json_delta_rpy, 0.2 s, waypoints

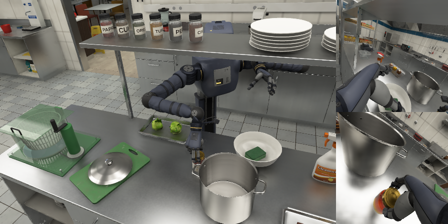R 557 -388 88, 6 9 -99, 75 -66 -2, 53, tips 16 12 125, 24 79 125, 6 80 125, -10 43 56, -22 42 51. L 474 9 334, 42 -74 -52, -90 -38 -19, 96, tips 15 12 123, 21 -106 124, 4 -106 125, -13 -107 122, -28 -104 102. Camera 1393 -781 978, -80 24 -55, 34 94 -9

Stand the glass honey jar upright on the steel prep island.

{"right": {"position": {"x": -0.5, "y": -0.6, "z": 0.3}, "rotation": {"roll": 0.0, "pitch": -0.1, "yaw": 0.0}, "grip": 0.61, "thumb": {"thumb_x": 0.0, "thumb_y": -3.0, "thumb_z": 0.0}, "index": {"index_x": 0.0, "index_y": 4.0, "index_z": 0.0}, "middle": {"middle_x": 0.0, "middle_y": 3.2, "middle_z": 0.0}, "ring": {"ring_x": -0.3, "ring_y": -0.7, "ring_z": 0.3}, "little": {"little_x": 0.5, "little_y": 0.0, "little_z": 0.4}}, "left": {"position": {"x": -0.2, "y": -0.3, "z": 0.3}}}
